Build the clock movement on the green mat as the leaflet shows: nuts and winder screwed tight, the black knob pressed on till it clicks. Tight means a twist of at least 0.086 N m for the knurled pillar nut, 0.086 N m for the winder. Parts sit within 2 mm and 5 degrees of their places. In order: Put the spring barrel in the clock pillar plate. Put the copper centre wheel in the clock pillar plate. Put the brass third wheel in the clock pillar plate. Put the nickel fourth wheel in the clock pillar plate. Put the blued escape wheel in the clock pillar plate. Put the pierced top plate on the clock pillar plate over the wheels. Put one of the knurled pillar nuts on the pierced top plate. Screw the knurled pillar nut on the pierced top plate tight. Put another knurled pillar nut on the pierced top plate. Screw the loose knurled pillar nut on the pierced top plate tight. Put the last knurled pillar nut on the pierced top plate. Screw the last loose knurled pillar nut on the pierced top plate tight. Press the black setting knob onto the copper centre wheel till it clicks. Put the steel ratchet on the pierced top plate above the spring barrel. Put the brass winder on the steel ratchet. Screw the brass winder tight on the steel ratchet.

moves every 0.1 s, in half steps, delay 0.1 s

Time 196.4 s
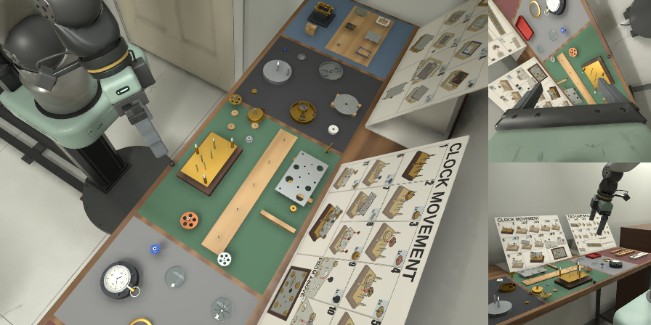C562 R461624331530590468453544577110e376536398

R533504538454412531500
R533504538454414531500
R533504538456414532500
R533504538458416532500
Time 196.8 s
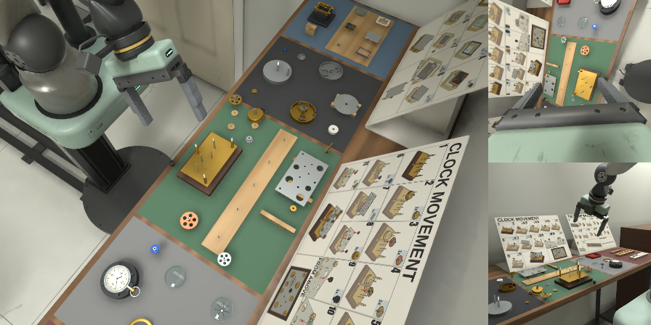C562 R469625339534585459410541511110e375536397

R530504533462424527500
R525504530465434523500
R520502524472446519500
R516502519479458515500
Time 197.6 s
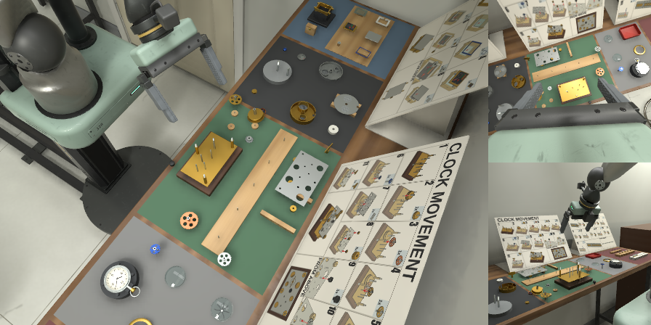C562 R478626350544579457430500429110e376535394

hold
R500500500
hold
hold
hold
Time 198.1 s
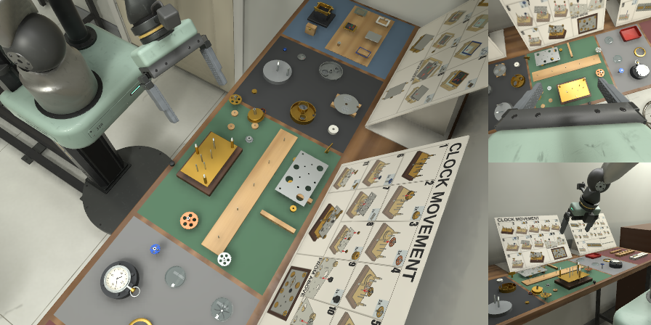C562 R478627350545578456430500428110e376535394

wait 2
R506512508501502498460
R516524519501504498460
R526540532499504496460
R532552542498506493460
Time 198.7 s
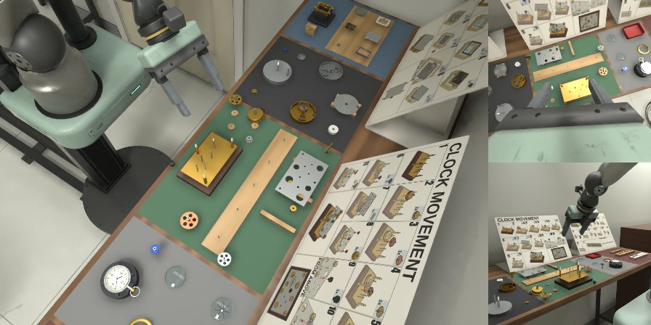C562 R481630353545578455429501430065e379535394

R540566552498508493460
R548576561498510491488
R549578563499510489500
R550578566499510489500
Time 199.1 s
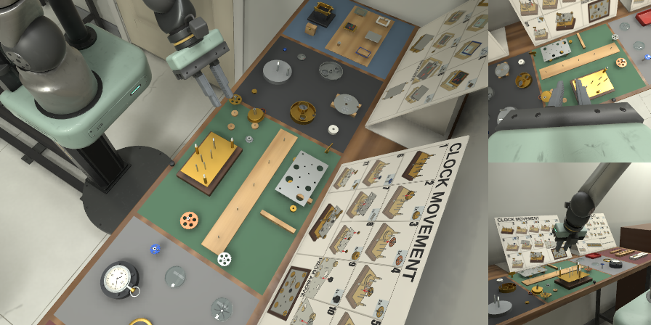C562 R490646365546574451425503434023e399535390

R549578563499510489500
R548576561499510489500
R542566553498508491500
R533554544500506494500
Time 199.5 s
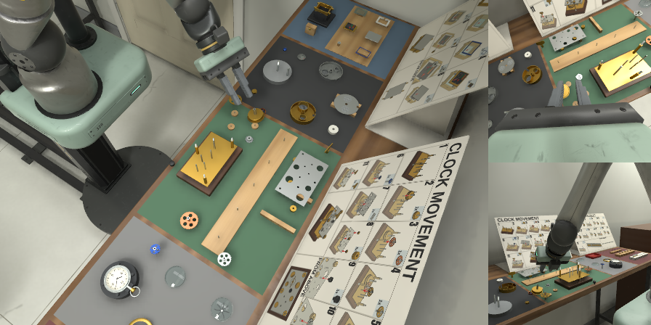C562 R502664380548570446420509440023e435545387

R520542526499504496500
R508530510
R501516502
R500506500
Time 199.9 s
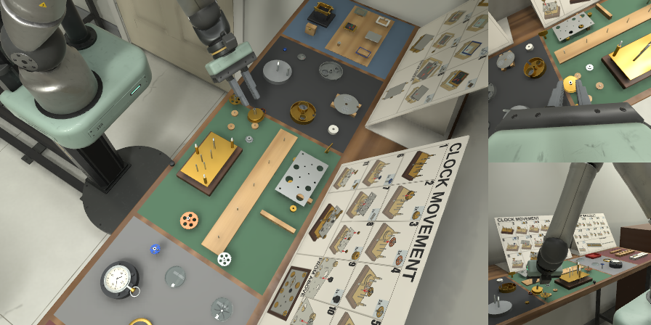C562 R504671384548568445419510442023e444551388

hold
hold
hold
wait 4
R504510495499500498494
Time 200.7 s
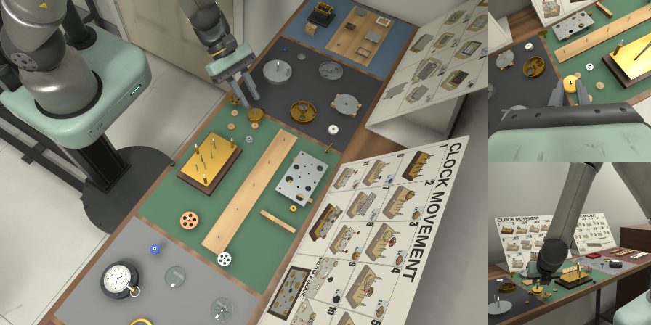C562 R504671383548568445419510442023e444551388

R507520489497500497500
R510520486496500499500
R508516488
R507514489498500499500
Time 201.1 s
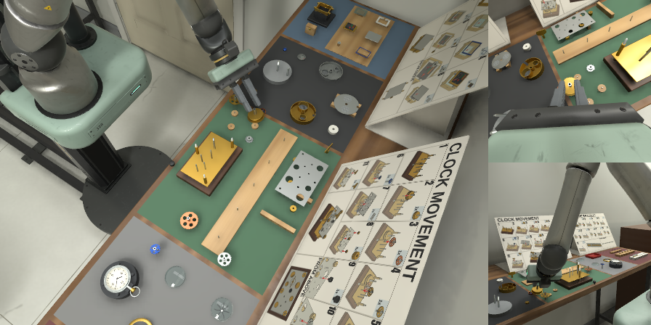C562 R506675381549567444419510442017e448554388

R508510492
R505506495
hold
hold
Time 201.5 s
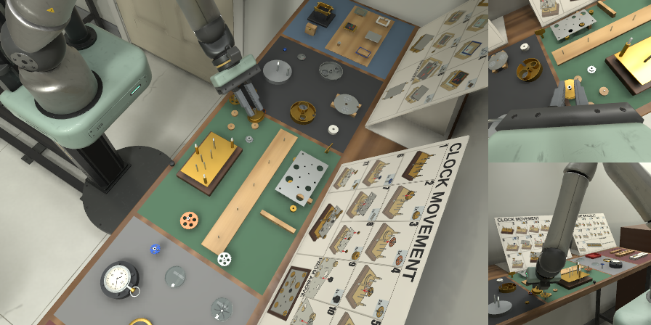C562 R507677380549566443419510442017e451556387

R500500500500500500483
hold
hold
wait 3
R500482500
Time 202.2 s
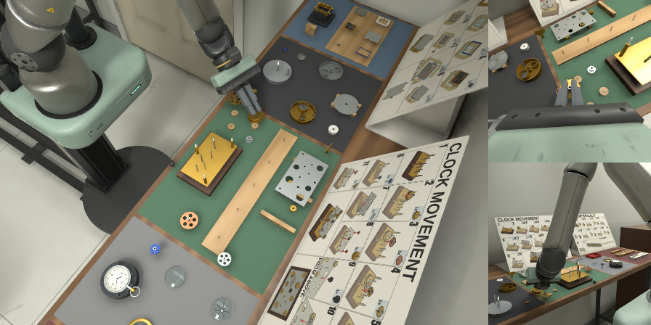C562 R507677380549566443419510442006e451556387

R499462498500502500500
R487444488501504502500
R474434472503508505500
R453438446506516508500
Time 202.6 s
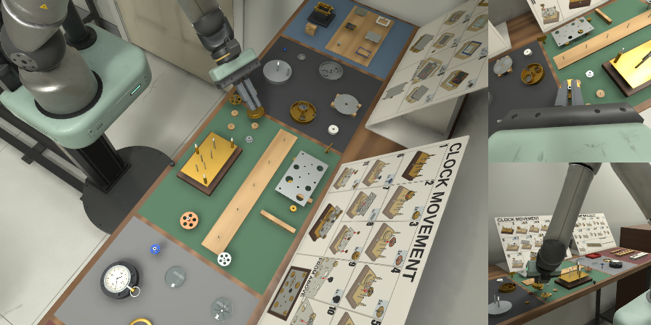C562 R506670379548567443418509443006e443551387

R435450426509524513500
R427458418510526515500
R427462418510526515500
R435474428507522512500
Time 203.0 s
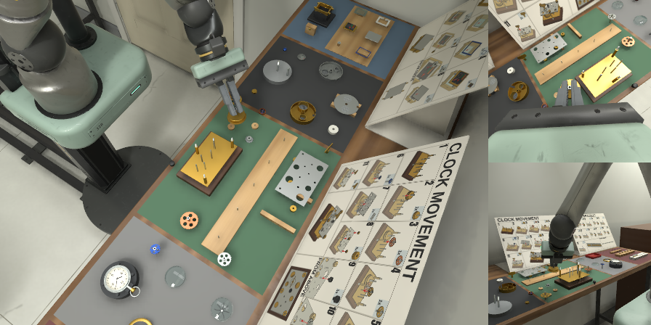C562 R491657362530575441409504459006e419539384

R449490445506518510500
R474510468
R492524490501504502500
R500520500
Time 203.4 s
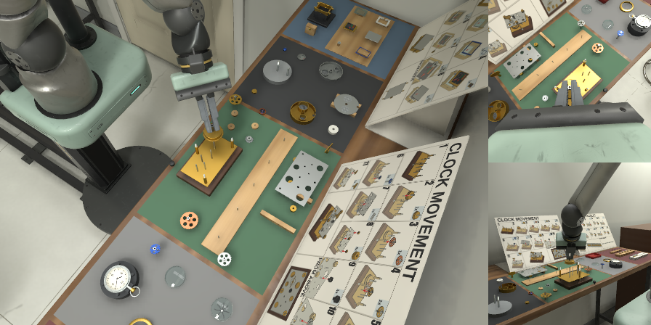C562 R482655352520578441405501469006e415538383

R500508500
hold
R500502500
hold
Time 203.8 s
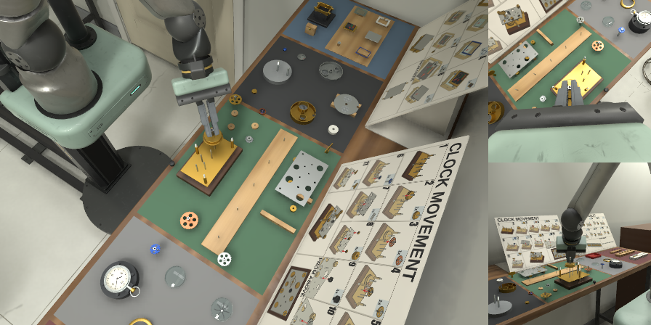C562 R482658351519579441405500469006e418539383

hold
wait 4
R502500501
R502504501
R502508501
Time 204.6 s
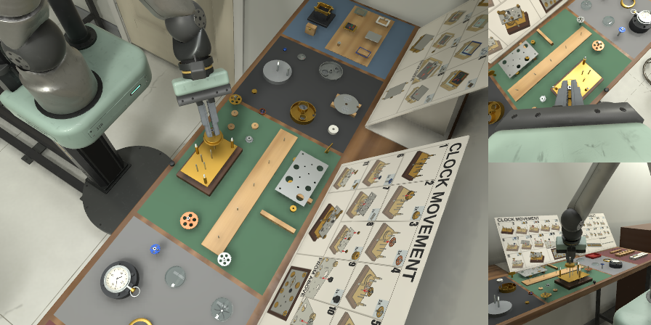C562 R482658352519579441405500469006e418539382

R500510500
R500512500
R500512500502500501500
R500512500
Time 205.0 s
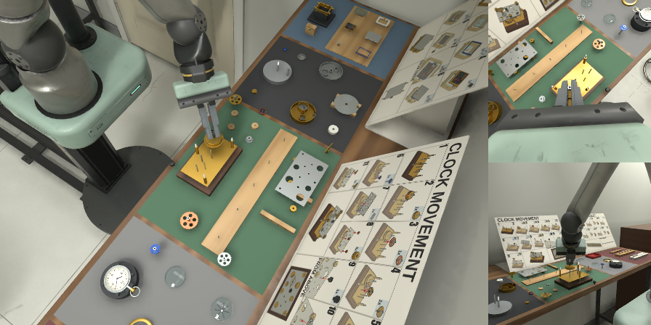C562 R482661351519579441405500469006e421540382

R500510500
R500510500
R500510500
R500512500
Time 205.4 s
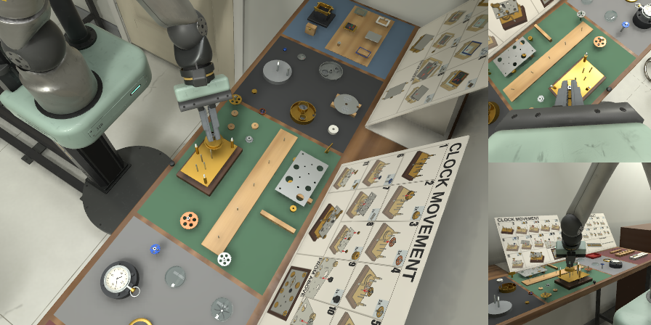C562 R482663351519579442405500469006e423541381

R500512500
R500510500
R500510500
R500510500
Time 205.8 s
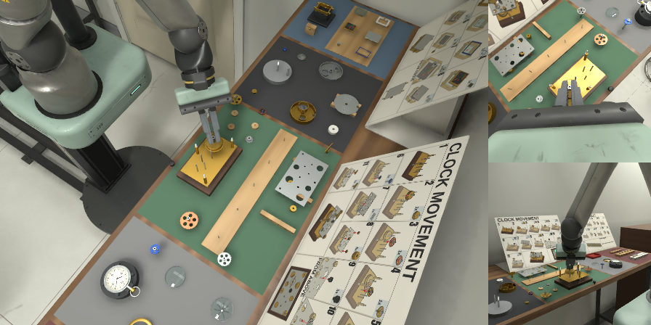C562 R482666351519579442405500469006e425541380

R500512500
R500510500
R500510500
R500510500
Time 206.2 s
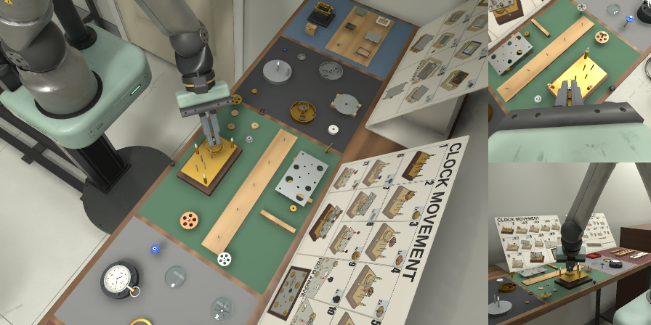C562 R482668351519579442405500469006e427542380

R500512500
R500512500
R500508500
hold
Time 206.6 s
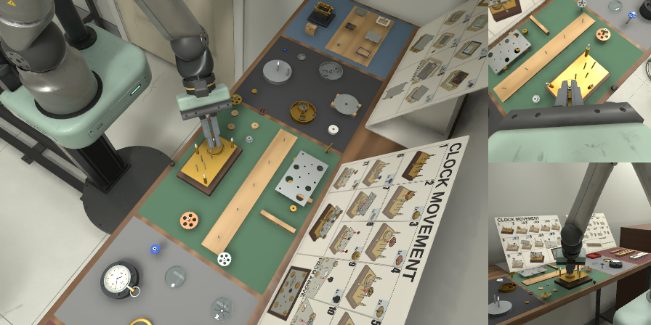C562 R482671351519579442405500469006e430544379

hold
R500500500500500500514
R500500500500500500506
hold
hold
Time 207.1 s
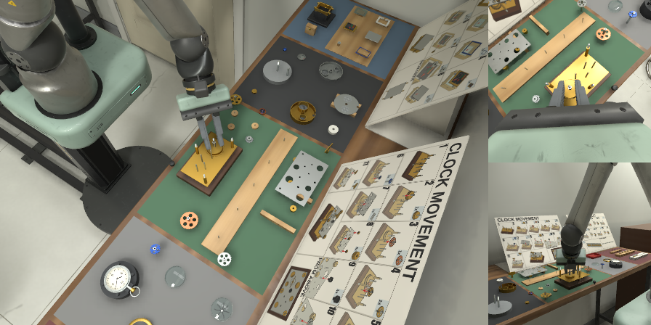C562 R482671351519579442405500469018e430544379

hold
hold
R500484500
R500466500500500500510
R499448498
